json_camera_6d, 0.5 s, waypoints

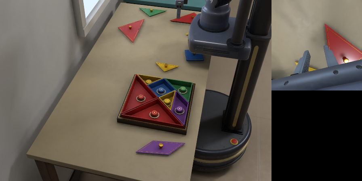R 257 -456 1933, 1 73 68, 15 -68 72, 37. Base. Camera 1075, -2 -73 -68
{"arm": {"position": [0.257, -0.456, 1.933], "rotation": [-0.988, -0.098, 0.120, 0.154, -0.676, 0.721], "gripper": 0.037}, "base": [0.000, 0.000, 0.000]}

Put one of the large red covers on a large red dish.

{"arm": {"position": [0.356, -0.491, 1.992], "rotation": [-0.991, -0.085, 0.108, 0.137, -0.680, 0.720], "gripper": 0.037}, "base": [0.000, 0.000, 0.000]}
